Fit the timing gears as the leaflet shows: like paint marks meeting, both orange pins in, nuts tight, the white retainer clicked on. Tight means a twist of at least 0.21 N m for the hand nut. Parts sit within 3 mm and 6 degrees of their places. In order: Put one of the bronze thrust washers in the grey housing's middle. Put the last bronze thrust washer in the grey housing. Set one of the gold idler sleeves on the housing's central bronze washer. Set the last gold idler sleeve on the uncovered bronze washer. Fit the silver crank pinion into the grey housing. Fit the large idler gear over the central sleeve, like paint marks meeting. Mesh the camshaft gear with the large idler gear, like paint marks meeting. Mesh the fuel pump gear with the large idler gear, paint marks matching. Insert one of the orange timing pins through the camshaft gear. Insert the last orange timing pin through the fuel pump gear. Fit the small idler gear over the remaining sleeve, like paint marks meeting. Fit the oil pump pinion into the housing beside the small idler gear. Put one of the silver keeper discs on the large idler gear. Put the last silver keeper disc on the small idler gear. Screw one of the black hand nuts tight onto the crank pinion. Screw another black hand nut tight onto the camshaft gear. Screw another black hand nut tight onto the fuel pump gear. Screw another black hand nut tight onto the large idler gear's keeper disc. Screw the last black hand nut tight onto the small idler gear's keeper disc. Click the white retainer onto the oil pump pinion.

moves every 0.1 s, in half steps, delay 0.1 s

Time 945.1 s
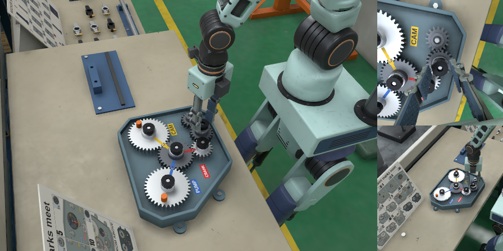C549 R524679410500600500572500570040e570535417

hold
hold
hold
hold
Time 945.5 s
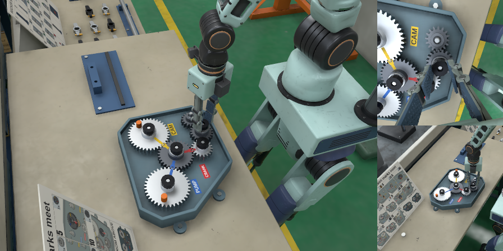C549 R524679410500600500572500570032e570535417

hold
hold
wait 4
R500500500500500500514
R500500500500500500509
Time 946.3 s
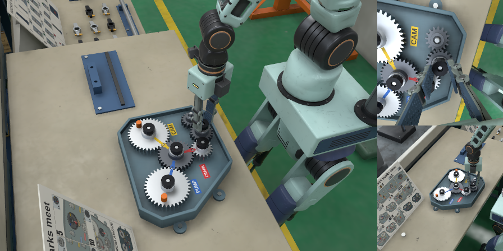C549 R524679410500600500572500570031e570535417

hold
hold
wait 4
R500500500500500500478
hold
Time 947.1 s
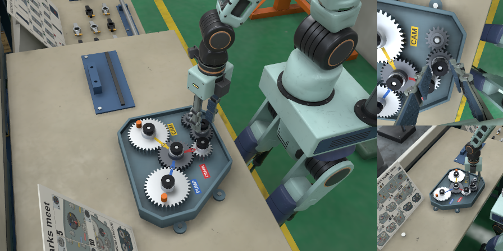C549 R524679410500600500572500570040e570535417

hold
hold
hold
hold
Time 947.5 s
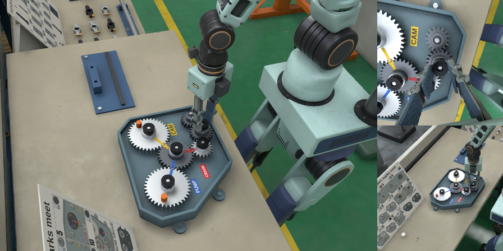C549 R524679410500600500572500570032e570535417

hold
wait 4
R500500500500500500514
R500500500500500500509
hold
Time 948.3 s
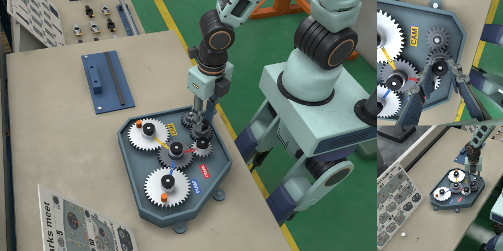C549 R524679410500600500572500570035e570535417

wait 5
R500500500500500500478
hold
hold
hold
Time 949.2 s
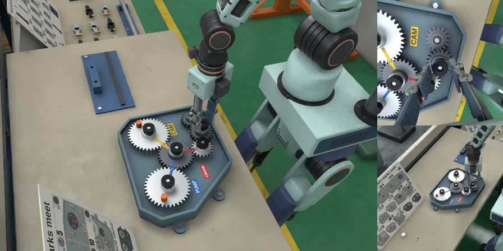C549 R524679410500600500572500570035e570535417

hold
hold
hold
hold
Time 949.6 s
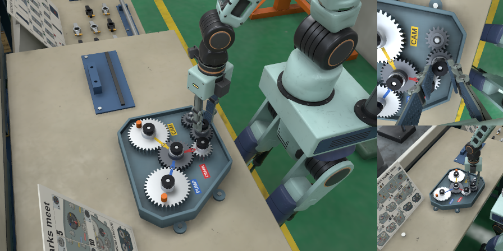C549 R524679410500600500572500570031e570535417

hold
hold
hold
R500500500500500500514
R500500500500500500509
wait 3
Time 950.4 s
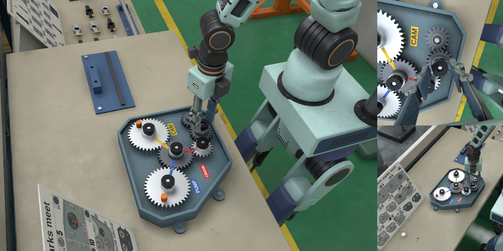C549 R524679410500600500572500570040e570535417

hold
hold
hold
R500500500500500500478
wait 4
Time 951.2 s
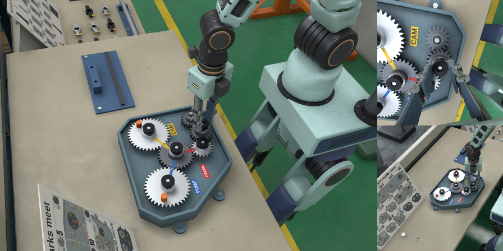C549 R524679410500600500572500570032e570535417

hold
hold
hold
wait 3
R500500500500500500515
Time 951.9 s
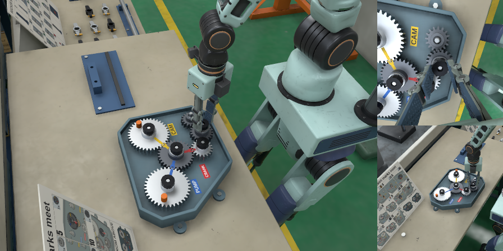C549 R524679410500600500572500570031e570535417

R500500500500500500509
hold
hold
hold
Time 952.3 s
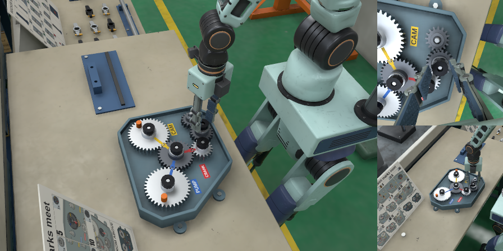C549 R524679410500600500572500570040e570535417

hold
hold
hold
R500500500500500500478
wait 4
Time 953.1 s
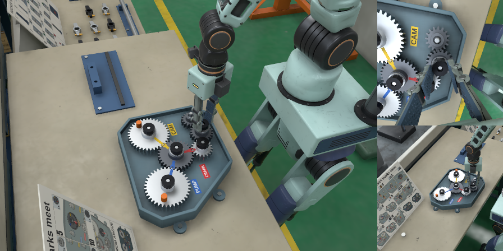C549 R524679410500600500572500570032e570535417

hold
hold
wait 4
R500500500500500500515
R500500500500500500509
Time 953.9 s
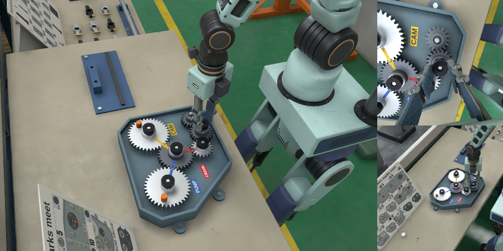C549 R524679410500600500572500569031e570535417

hold
hold
hold
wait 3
R500500500500500500478
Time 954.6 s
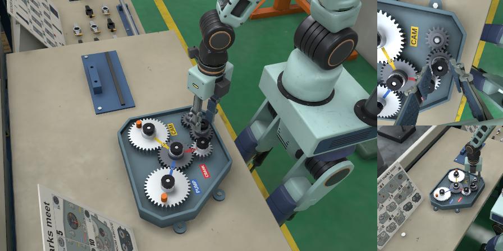C549 R524679410500600500572500570040e570535417

hold
hold
hold
hold
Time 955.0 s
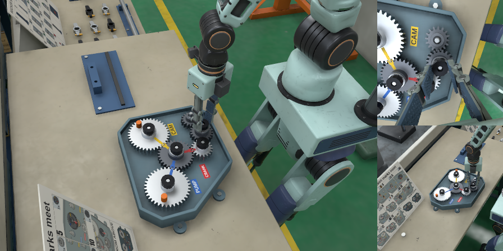C549 R524679410500600500572500569032e570535417

hold
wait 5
R500500500500500500514
R500500500500500500509
hold
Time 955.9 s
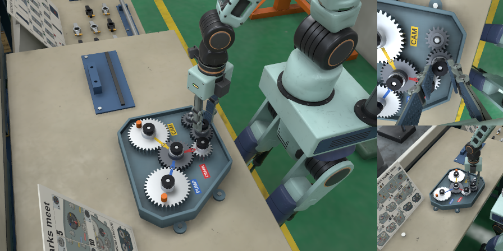C549 R524679410500600500572500569032e570535417

hold
hold
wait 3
R500500500500500500478
hold
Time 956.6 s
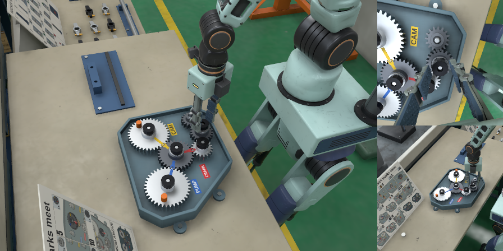C549 R524679410500600500572500569040e570535417

hold
hold
hold
hold
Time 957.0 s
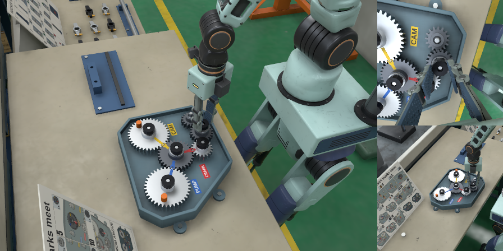C549 R524679410500600500572500569031e570535417

hold
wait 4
R500500500500500500515
R500500500500500500509
hold
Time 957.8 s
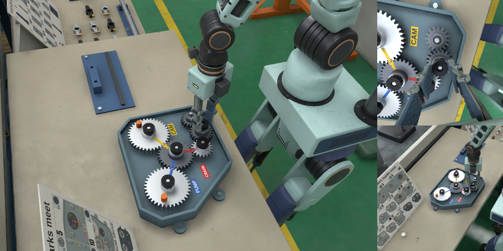C549 R524679410500600500572500569038e570535417

hold
hold
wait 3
R500500500500500500478
hold
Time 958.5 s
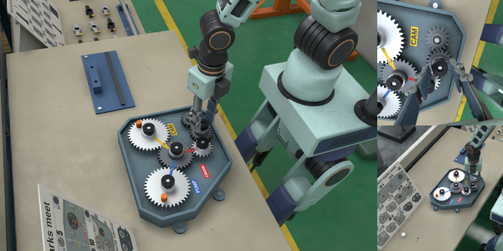C549 R524679410500600500572500569040e570535417

hold
hold
hold
hold
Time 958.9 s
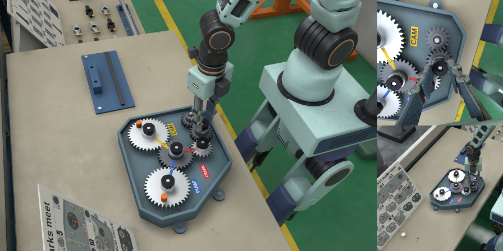C549 R524679410500600500572500569031e570535417

hold
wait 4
R500500500500500500515
R500500500500500500509
hold
